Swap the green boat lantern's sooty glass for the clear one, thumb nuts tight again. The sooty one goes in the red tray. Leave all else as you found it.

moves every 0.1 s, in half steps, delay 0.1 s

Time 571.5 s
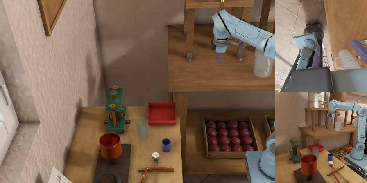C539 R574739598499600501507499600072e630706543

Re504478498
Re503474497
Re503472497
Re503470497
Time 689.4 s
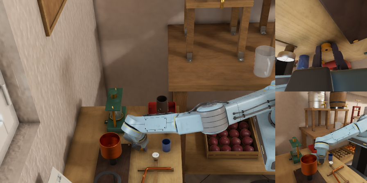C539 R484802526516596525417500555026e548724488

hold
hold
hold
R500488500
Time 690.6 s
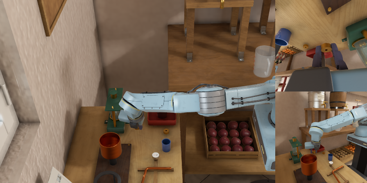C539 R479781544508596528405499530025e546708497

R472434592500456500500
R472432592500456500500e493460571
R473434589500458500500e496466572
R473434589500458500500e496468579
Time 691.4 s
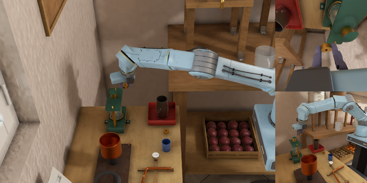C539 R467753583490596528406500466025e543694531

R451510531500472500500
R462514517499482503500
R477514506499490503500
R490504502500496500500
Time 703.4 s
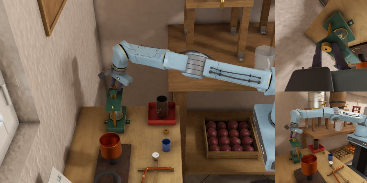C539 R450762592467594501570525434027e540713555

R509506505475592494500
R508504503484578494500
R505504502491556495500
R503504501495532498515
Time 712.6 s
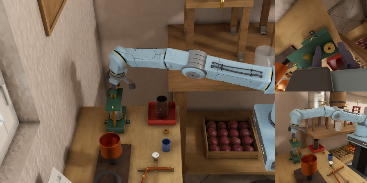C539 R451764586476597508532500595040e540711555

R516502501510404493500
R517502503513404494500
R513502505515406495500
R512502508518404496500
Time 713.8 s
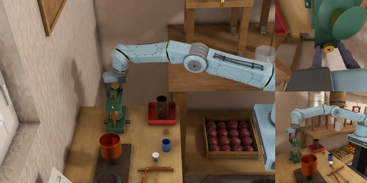C539 R457764592483598512408489464040e542707561

R496500502502478499500
hold
hold
hold
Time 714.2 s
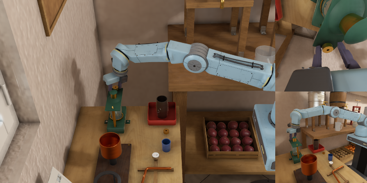C539 R456764592482598512417492444040e542709562

R497498499500500500477
R494498496500504500500
R496500495498520501500
R499502494492542502500
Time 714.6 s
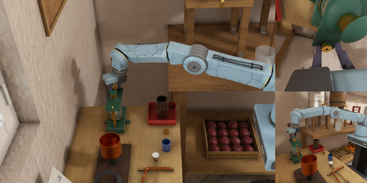C539 R455764592483598512416491447028e542710562

R502502490485568505500
R501502488480588509500
R499502487476600509500
R496502486469602510500
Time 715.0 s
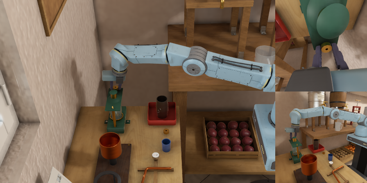C539 R456764590485598509401485500026e541712561

R494502487468602512500
R492502488472600511500
R491500489475600507500
R490500492480598505500
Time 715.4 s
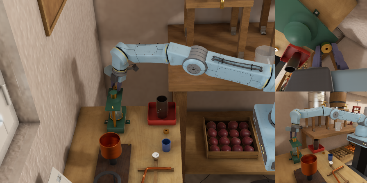C539 R455764588481598500431486571026e541712562

R489500494485594505500
R489500496487594506500
R488500497487594506500
R488500499488592508500
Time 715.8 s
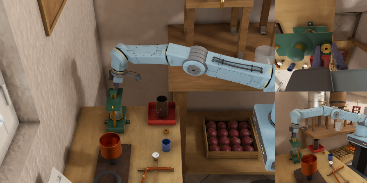C539 R452764587477597503495496600025e541710560

R489500501492592510490
R490500502490592511500
R489500505489592514500
R492500506486592517500
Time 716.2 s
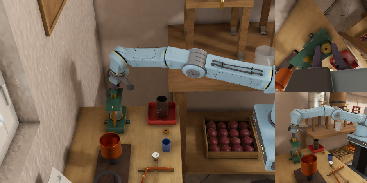C539 R450764588476596514560504580025e540710555

R493498508481594522500
R493496510476598524500
R496498511465598525500
R499500512454598525500
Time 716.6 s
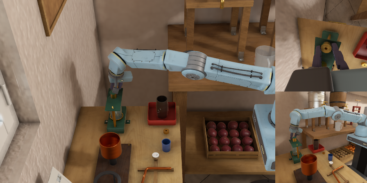C539 R449763590474595519595522521026e539712553

R501502511445598523500
R502504510442596518500
R503506507450590510500
R505506506460584503500
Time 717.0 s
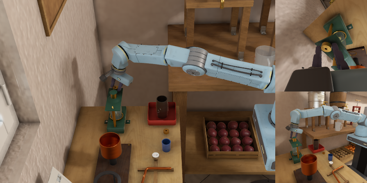C539 R450762592468595502578528444027e541711558

R503506503471564500500
R501506502484540499513
R498504501493522499500
R498502501
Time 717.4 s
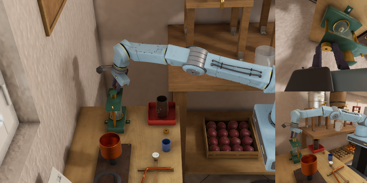C539 R450763593468595499548515413031e541711560

R495496504505486502500
R492494506512464503500
R489494501524438500500
R490492492537416499500
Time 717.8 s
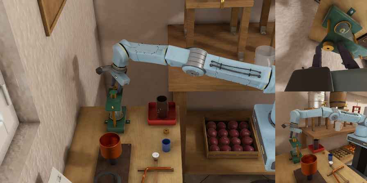C539 R449762594467594499561521424040e541714562

R493496485548408494500
R495496485555408486500
R497504484553408480500
R500510485545406479500
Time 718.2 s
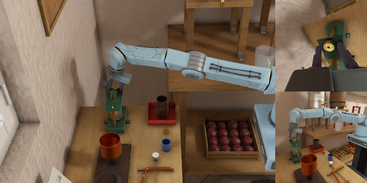C539 R448762591471595513595530490040e540716559

R503506483535404480500
R506506484524404480500
R508508490516408482500
R510504489510408484500
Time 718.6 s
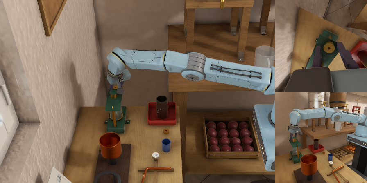C539 R448764588474595516579511561040e539714554

R512502488509406485500
R515504493509408487500
R515502495509408491500
R516500497510406493500
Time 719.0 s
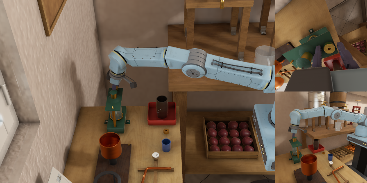C539 R451764585476597506521499598040e540711556

R515500500510406493500
R515502504513404494500
R515502509516406497500
R513502509520402495500
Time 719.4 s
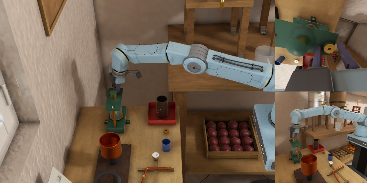C539 R454764586479598499452490587040e542708560

R512502512523402494500
R509504516528400494500
R506498517532398492500
R501498517531398490500
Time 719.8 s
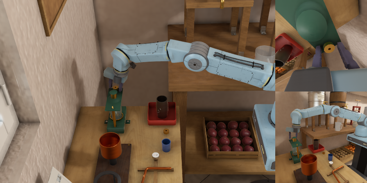C539 R457765589483598505406482529040e542707561

R499500518526398490500
R496498515521408493500
R493498510514428496500
R494500505507454497500
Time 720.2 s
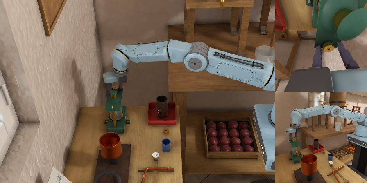C539 R456764592483598512410490458040e543707562

R497500503504480498500
hold
R499498498500500500500
hold
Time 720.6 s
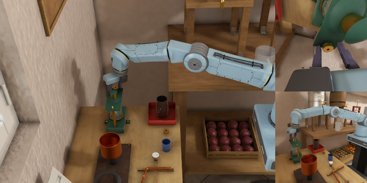C539 R456764593483598512417492445040e542709563

hold
R497502499500500500477
R496502495498504501500
R498502495496520502500
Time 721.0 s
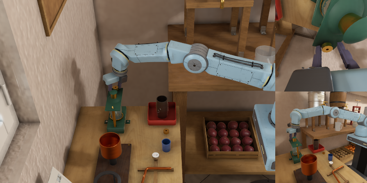C539 R455764592483598512417492445038e542710563

R500500496493542503500
R500500491486570504500
R501502488479590507500
R499502487474598510500
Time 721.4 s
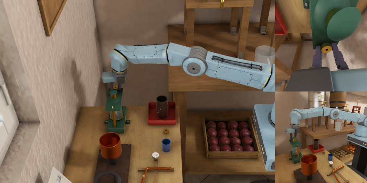C539 R456765591485598511402487482026e541712562

R497500488470600511500
R495500489470600511500
R493500490472600511500
R491498491477598506500
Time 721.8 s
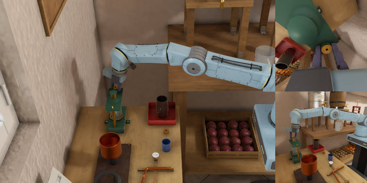C539 R455765588482598501419484556026e542713563

R492498493480596505500
R490498493485596505500
R489500496487594506500
R490500498489590505500
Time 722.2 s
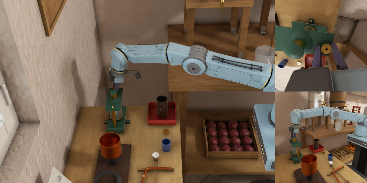C539 R453764587478598501478494597025e541711561

R491500500490590507500
R492500502492592510500
R492498502490590511500
R491498504489592514500
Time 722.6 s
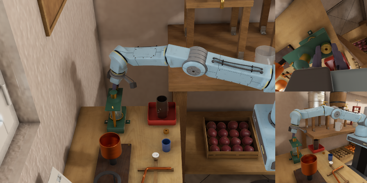C539 R451764588475596511544501590025e541710557

R492498506488592517500
R494496507481594522500
R495496509474598525500
R498494510467598524500
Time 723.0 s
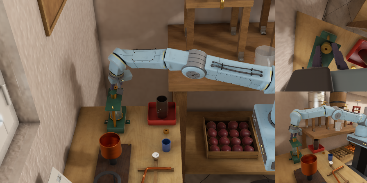C539 R449764589474595519590517540026e540711554

R501496511454598523500
R502498510445600523500
R502502510442600518500e508500523
R506504508448598511500
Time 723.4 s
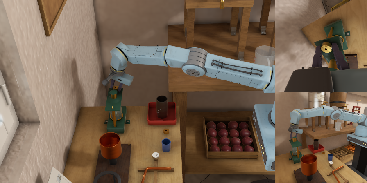C539 R449763592469595507587531462027e541711558

R508506507456600505500
R509506505463600497500
R508506503473598493500
R510508502481598491500
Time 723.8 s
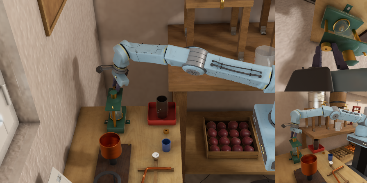C539 R451763593469595500535511407026e541711559

R510508502486596493500
R509506500487590495500
R508506498491568495500
R504504498495542498514
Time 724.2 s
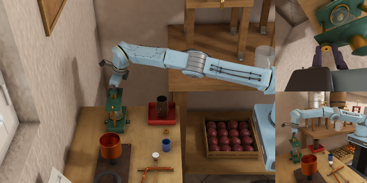C539 R453764593476597507470500404025e540713557

R502504499497524499500
hold
R500502500
hold
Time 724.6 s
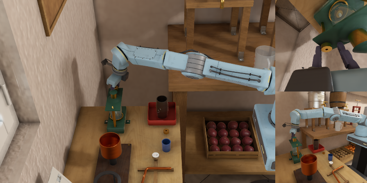C539 R454764593478597509457498410040e540714556

hold
R502494505
R506486508
R507470506500496500500
R508458498500486500500
R521460493500468500500
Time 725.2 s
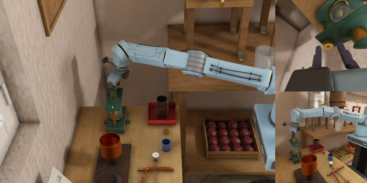C539 R454761594478597508458498409040e540711556

R535470486499450498500
R546480477499432498500
R551492472499420498500
R553506463499412498500
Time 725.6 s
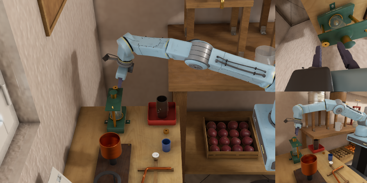C539 R461754591477597500493498400040e543696551

R554522454501406497500
R555534451501404497500
R554542449501400497500
R555544451501400497497
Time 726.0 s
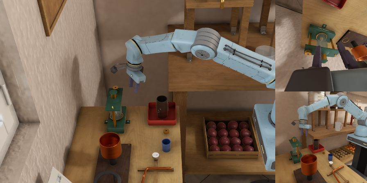C539 R473758582483598487558499419040e549684550

R554544449501398497500
R554544449502398499500
R555544453500400500500
R557544452500400500500
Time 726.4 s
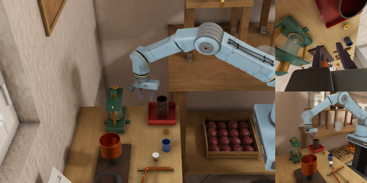C539 R485768571497598481598500481037e551680551

R555544453502400499500
R555544451503398501500
R553544452501400502500
R552542454500402500500
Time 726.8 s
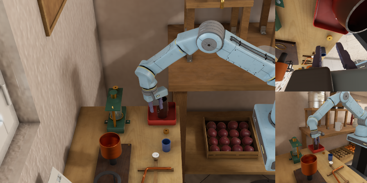C539 R497778560510598485584500554037e552677550

R549540458500406500500
R542536463499418503500
R533532472499436503500
R523528478500454500500
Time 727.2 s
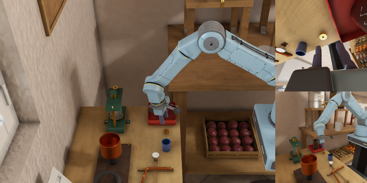C539 R507787551516599495529500596037e552676547

R512526488500476500500
R505518496500492500500
R502508499
hold
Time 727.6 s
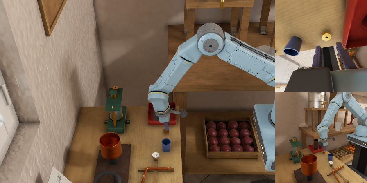C539 R510792548516599499507500600037e551678546

R500500500
hold
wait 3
R496510502500498500500
R494522501
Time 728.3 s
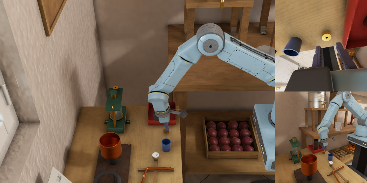C539 R510793548517599499507500600037e551678546

R494532501
R494536501
R496532502
R498522501
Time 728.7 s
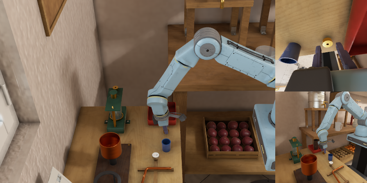C539 R509799548517599499506500600037e548683546

R500510504
R502502508
hold
R501500502
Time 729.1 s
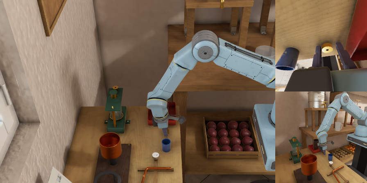C539 R509802549517599499506500600037e547686547

R500500500500500500463
hold
hold
hold
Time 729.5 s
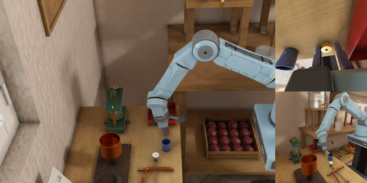C539 R509802550516599499506500600028e547685547

hold
hold
hold
hold
